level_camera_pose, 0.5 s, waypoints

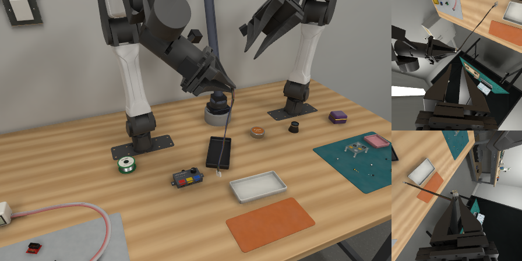R 70 246 510, 79 60 -12, 61 -79 4, 9. L 126 200 593, -43 49 -76, 82 56 -11, 24. Camera 552, 0 58 82, 100 0 0
R518561377579560488561421504009 L532550398457549424582556489024

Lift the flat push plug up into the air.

R516558382581557487558419500000 L527552395456547423582557489021
